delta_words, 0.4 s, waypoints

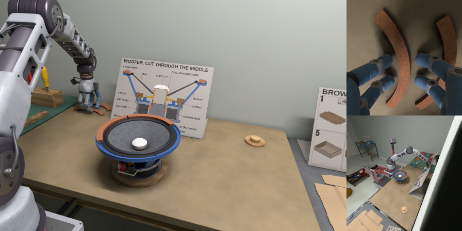R -388 470 992, 0 100 0, 26 0 96, 32, tips 18 -24 147, 18 24 147, -18 24 146, -18 -24 147. Base. Camera 488, 2 45 89, 100 -5 0

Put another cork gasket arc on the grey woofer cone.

R right 0 close 12t500506500i500493500m500495500r500507500 B500500500
